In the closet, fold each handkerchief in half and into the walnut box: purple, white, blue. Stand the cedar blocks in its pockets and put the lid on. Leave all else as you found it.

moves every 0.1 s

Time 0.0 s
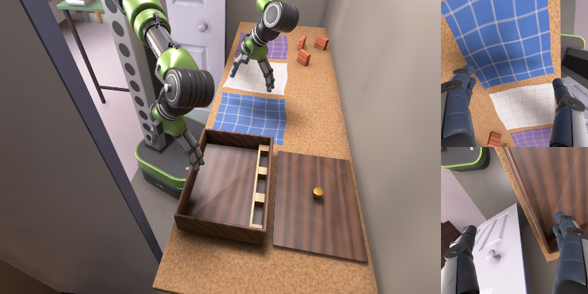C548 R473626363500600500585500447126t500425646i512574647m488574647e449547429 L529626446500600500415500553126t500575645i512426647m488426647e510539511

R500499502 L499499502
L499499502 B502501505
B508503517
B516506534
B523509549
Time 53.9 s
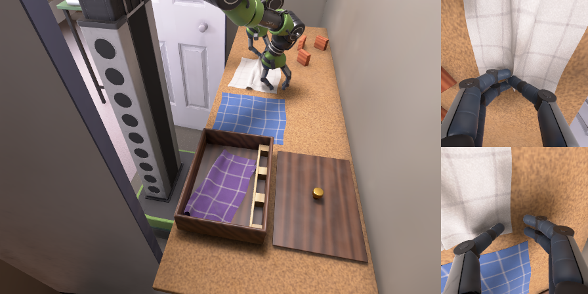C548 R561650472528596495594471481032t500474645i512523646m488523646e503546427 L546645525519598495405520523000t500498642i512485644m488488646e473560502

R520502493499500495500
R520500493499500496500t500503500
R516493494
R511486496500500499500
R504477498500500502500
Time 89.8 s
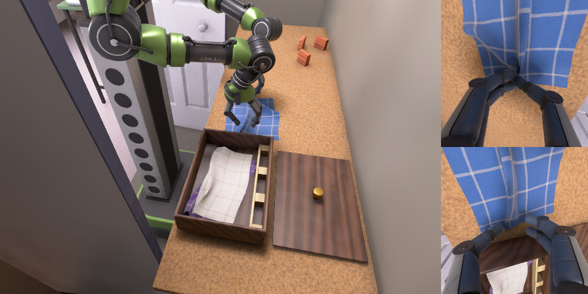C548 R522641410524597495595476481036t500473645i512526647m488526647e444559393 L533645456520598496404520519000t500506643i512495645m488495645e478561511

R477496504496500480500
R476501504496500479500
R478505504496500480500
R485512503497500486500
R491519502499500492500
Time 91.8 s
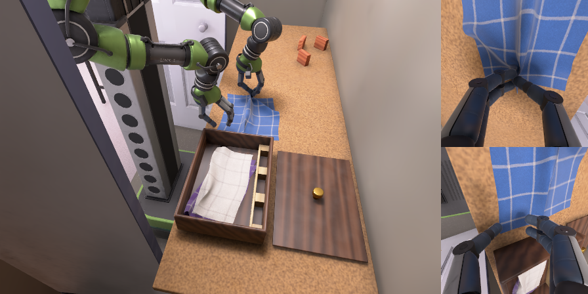C548 R503644414539592492590460482038t500471646i512526647m488526647e428552378 L533645456520598496404520519000t500506643i512495645m488495645e478561511

R525484494501500503500
R535488492500500503500
R540491491500500503500
R535493492
R528495494500500502500
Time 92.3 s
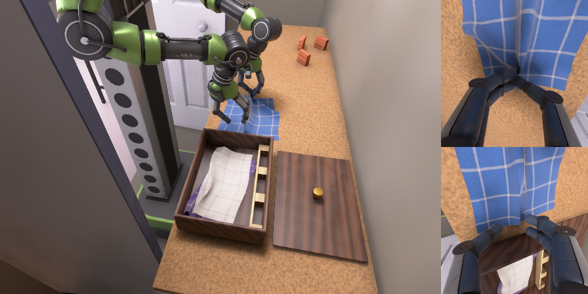C548 R516639411535593493592464481036t500472646i512526647m488526647e434556388 L533645456520598496404520519000t500506643i512495645m488495645e478561511

R517496496
R509498498
hold
hold
hold
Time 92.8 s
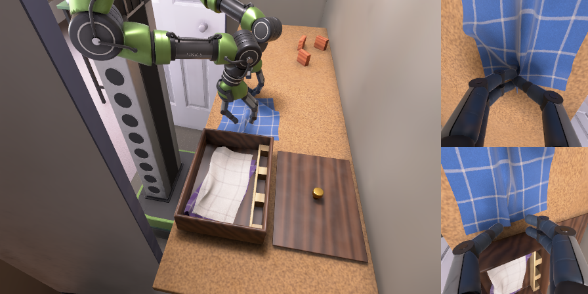C548 R521638410534594493592466482036t500472646i512526647m488526647e437558390 L533645456520598496404520519000t500506643i512495645m488495645e478561511

R493502501
R486506502
R475510504
R470514505
R472518504
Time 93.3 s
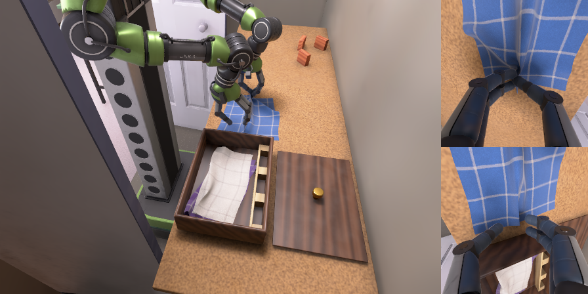C548 R514641411534594493592465482036t500472646i512526647m488526647e433556388 L533645456520598496404520519000t500506643i512495645m488495645e478561511

R480521503
R488520501
R495517501
R498512501
R499508501
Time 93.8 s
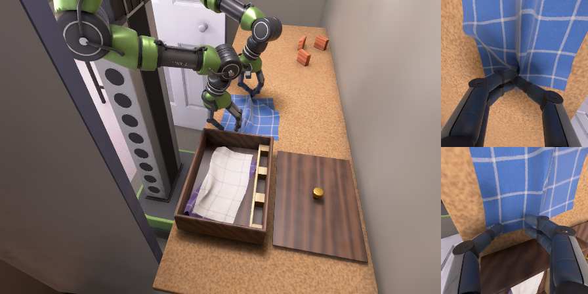C548 R509649412534594493592465481036t500472646i512526647m488526647e432556386 L533645456520598496404520519000t500506643i512495645m488495645e478561511

R496504501
R493503502
R489502504
R485501505
R484500505t500495502
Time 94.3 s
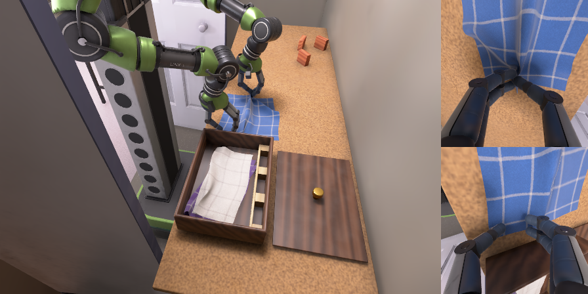C548 R507650413534594493592465482032t500477644i512526647m488526647e431555384 L533645456520598496404520519000t500506643i512495645m488495645e478561511

R485500504t500494502
R488497503t500493502
R492493502t500492502
R497486501
R503481500t500498500
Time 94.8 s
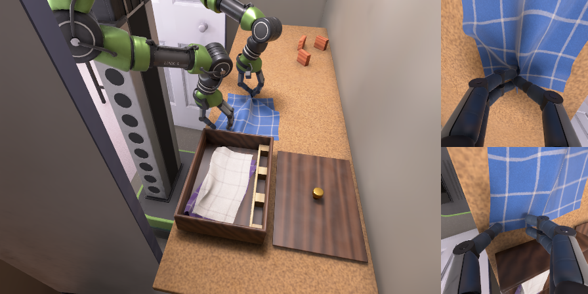C548 R502648414534594493592465481039t500470647i512526647m488526647e429554381 L533645456520598496404520519000t500506643i512495645m488495645e478561511

R513480498t500502499
R524483495t500503499
R534486493
R537490492
R533492494
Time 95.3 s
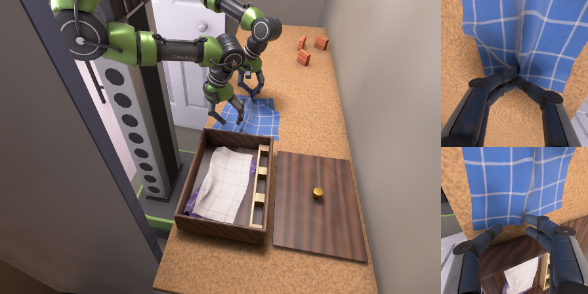C548 R512641412534594493592465481036t500472646i512526647m488526647e432555387 L533645456520598496404520519000t500506643i512495645m488495645e478561511

R525494495
R515496497
hold
hold
R500500500
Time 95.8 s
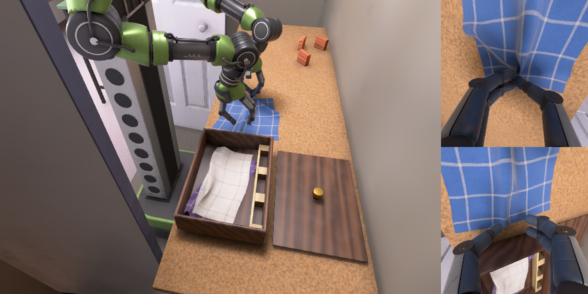C548 R519640410534594493592466482036t500472646i512526647m488526647e436557390 L533645456520598496404520519000t500506643i512495645m488495645e478561511

R500500500
hold
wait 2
R501503502
R503508503
R506516504
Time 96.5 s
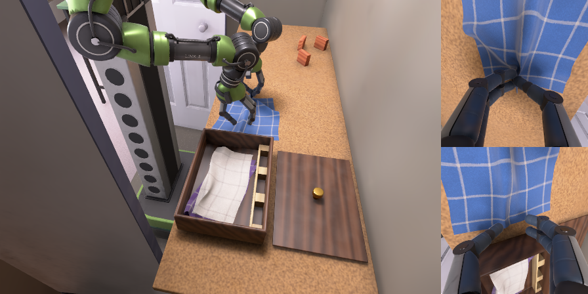C548 R520641411534594493592465482036t500472646i512526647m488526647e437557390 L533645456520598496404520519000t500506643i512495645m488495645e478561511

R507521504
R505522504
R503519502
R502514500500500502500
R504509499501500504500
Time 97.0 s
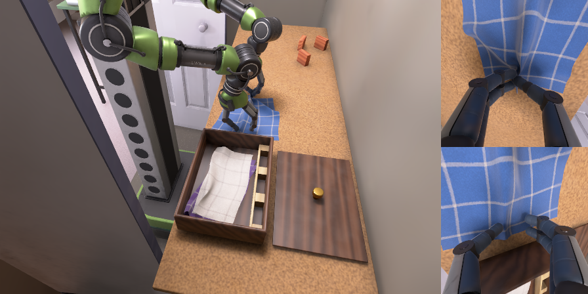C548 R522649412533594493592466482036t500472646i512526647m488526647e442559391 L533645456520598496404520519000t500506643i512495645m488495645e478561511

R506505498502500508500
R508505497503500513500
R510506497504500518500
R510507497504500521500t500501500
R508506497504500519500t500502500
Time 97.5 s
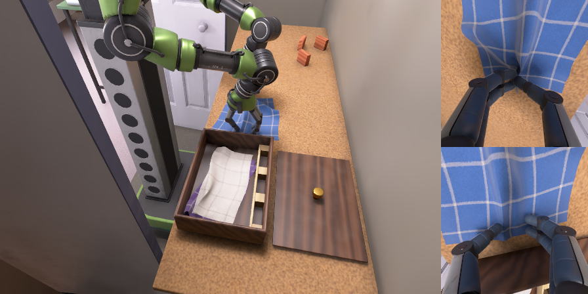C548 R524650411514599497597486481038t500471645i512526647m488526647e455561395 L532645456520598496404520519000t500506643i512495645m488495645e478561511

R506505498503500515500t500503500
Rt500505500
hold
Rt500503500i500499500m500499500
Rt500505498i500496499m500496499
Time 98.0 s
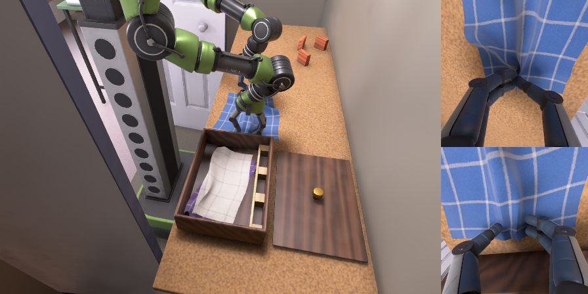C548 R525651411500600500598500480038t500471646i512526647m488526647e464561397 L533645456520598496404520519000t500506643i512495645m488495645e478561511

Rt500508498i500494499m500494499
Rt500506499m500495499
R499501500t500502500
R498501500
Rm500497500
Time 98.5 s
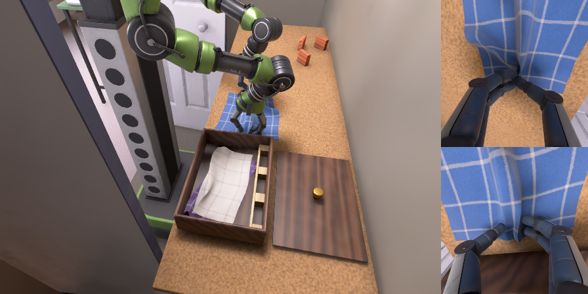C548 R526652411501600500598499480028t500477644i512520646m488523646e464561397 L533645456520598496404520519000t500506643i512495645m488495645e478561511

Rt500502500i500498500m500496500
R497501500500500501500t500507499i500495499m500492499
R495501500t500512496i500491497m500488497
R494501501t500512496i500490497m500487497
R494500501t500509497i500492498m500490497
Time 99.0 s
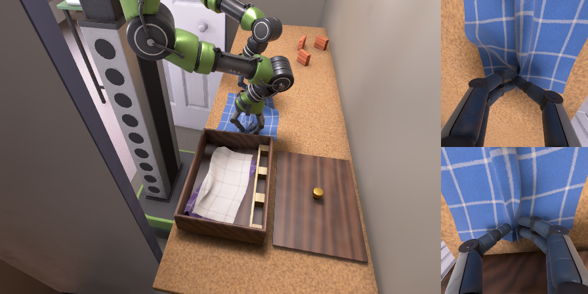C548 R525652411500600500598500480008t500487641i512512644m488513644e464561397 L533645456520598496404520519000t500506643i512495645m488495645e478561511

R495499501t500506499i500494499m500493499
R495499501i500495499m500495499
R495500501t500503500i500496500m500496500
R495500501t500504499i500495499m500496499
R495500501t500505499m500496499
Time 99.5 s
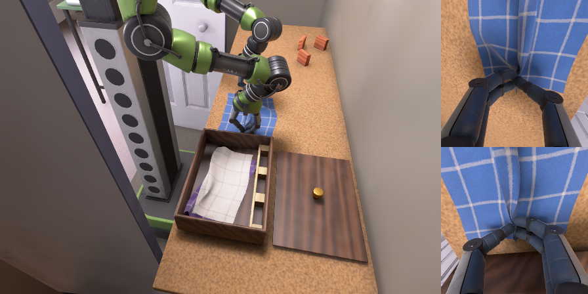C548 R523652411500600500598500480000t500492641i512508644m488507643e462561397 L533645456520598496404520519000t500506643i512495645m488495645e478561511

R495500501i500494498m500495499
R495500501t500505498
R495500501t500506498i500493498
Rm500494498
hold
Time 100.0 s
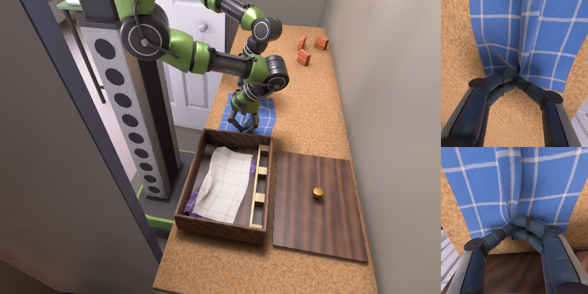C548 R522652412500600500598500480000t500492642i512508644m488507644e461561396 L533645456520598496404520519000t500506643i512495645m488495645e478561511

Ri500492497
Rt500507497
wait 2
R498498500499500497500
R498495500499500495500
R497489500498500490500
R498483500497500487500m500494498
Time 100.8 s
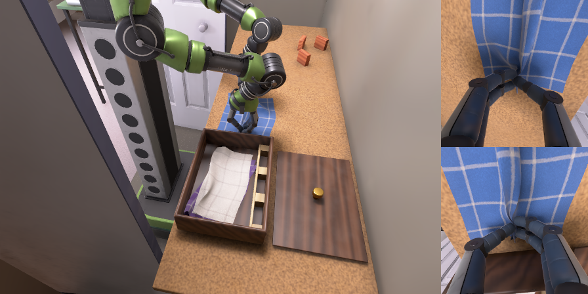C548 R521650412505600499598495480000t500493642i512507644m488506644e457561396 L533645456520598496404520519000t500506643i512495645m488495645e478561511

R497482501497500486500
R498484501498500488500
R499490500
hold
R500498500
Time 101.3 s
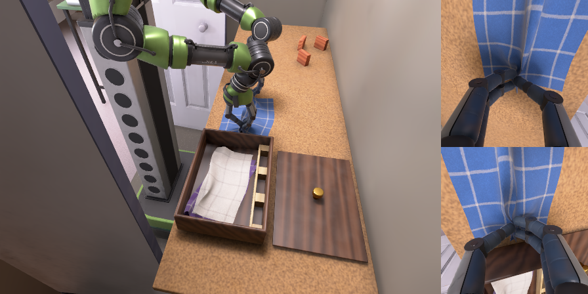C548 R521645412519598496596480481000t500493642i512507644m488506644e447560393 L533645456520598496404520519000t500506643i512495645m488495645e478561511

hold
hold
hold
R499494501499500498500 L499494500500500499500
R499488501499500496500 L499487501500500497500
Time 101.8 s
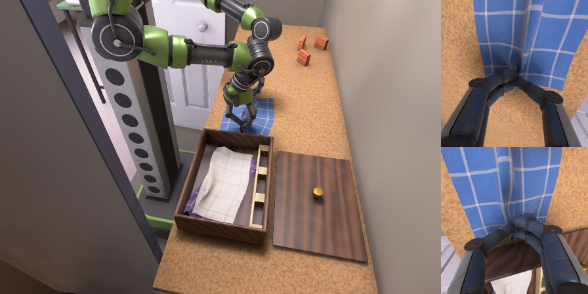C548 R521644412520598496596479481000t500493642i512507644m488506644e447560393 L533644456520598496404521519000t500506643i512495645m488495645e478561511

R498477500499500493500 L498477501499500494500
R498468500498500491500 L498468501498500491500
R498460500498500489500 L497460500498500489500
R499456500497500488500 L499456500498500488500
R503455499497500488500 L503454499497500488500
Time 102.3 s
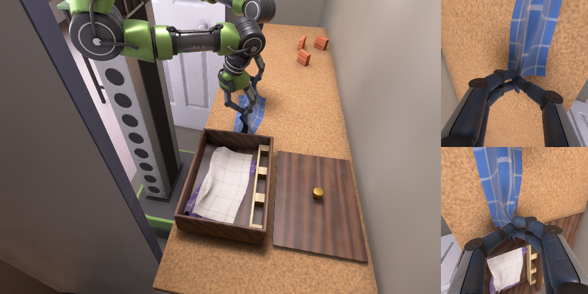C548 R521629411534594493592465482000t500493642i512507644m488506644e438558390 L533629456533594494408534519000t500506643i512495645m488495645e472560518

R510454497497500488500 L509455499497500488500
R519455494498500488500 L517455497497500488500
R526456491498500488500 L523456495498500488500
R530458488498500489500 L526457492498500488500
R530460484497500489500 L526460488498500489500
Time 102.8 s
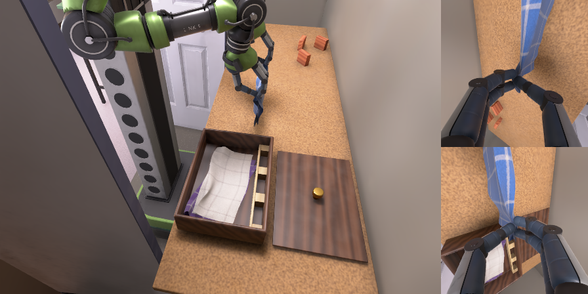C548 R531610408549587491585450483000t500493642i512507645m488506644e435557389 L541610454549587490415550517000t500507643i512495645m488495645e471559520

R524467474498500491500i500492497 L520467477498499491500
R516476462498500493500 L513476465499499493500
R506486448 L504486450
R498493437m500494498 L498494439
R494498431t500508497 L494498431
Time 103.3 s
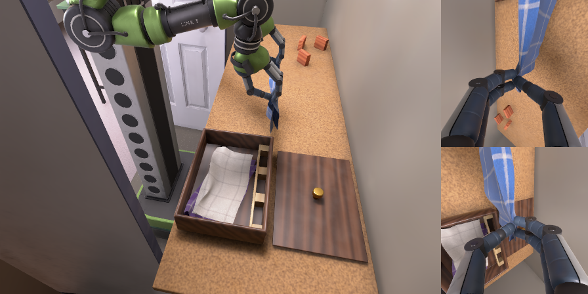C548 R536602389556583490581444484000t500492642i512507645m488505644e434557397 L546602436556582490419557516000t500507643i512495645m488495645e480561511

R493500429 L493500429
R493500429 L492500429
R493499429498501500500m500493497 L492500429
R492499429i500491497 L492500429
R492500429 L492500429
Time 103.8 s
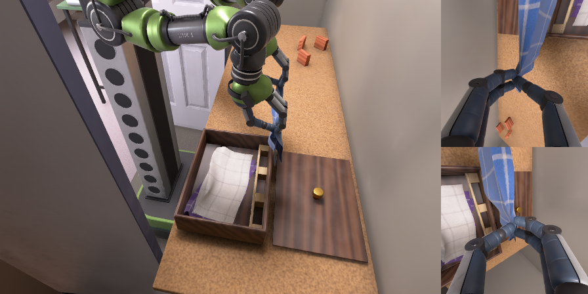C548 R534602359556582489581443484000t500492643i512506645m488505645e443558408 L543602406556582490419557516000t500507643i512495645m488495645e492560489

R492499430 L492500430
R493499432t500509496 L492500433
R494499439 L494499440
R496499448 L495499449
R497499463 L497499464
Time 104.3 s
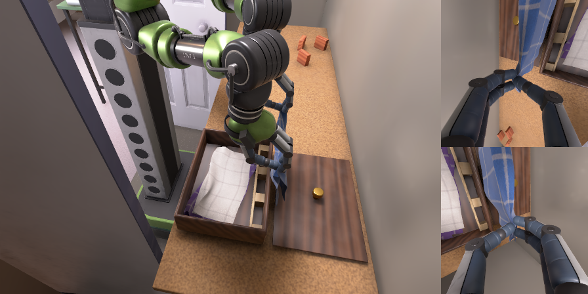C548 R532603333556582489581443484000t500492643i512506645m488505645e458561402 L541602379556582490419557516000t500507643i512495645m488495645e497552466

R498498478 L498500478
R499498490 L499500491
L499500498
hold
R499499500
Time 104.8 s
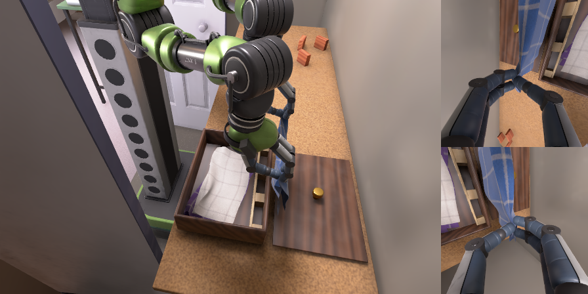C548 R532602328556582488581443484000t500492643i512506645m488505645e461561398 L541602375556583490419556516000t500507643i512495645m488495645e498549460

L500500501
hold
hold
hold
hold
R505502500500500501500 L505502501500500501500
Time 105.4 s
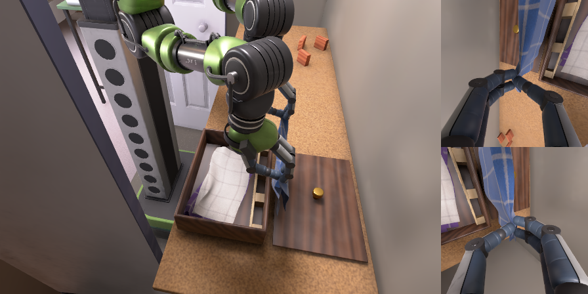C548 R532602328555582488581443484000t500492643i512506645m488505645e461561398 L541602374555583490419556516000t500507643i512495645m488495645e499549460

R512506499500500502500 L511507499
R519514497501500504500 L519515497500500504500
R522522496501500506500 L522523497501500506500
R519531496502500508500 L519531498502500509500
R512536498502500510500 L512536499502501510500
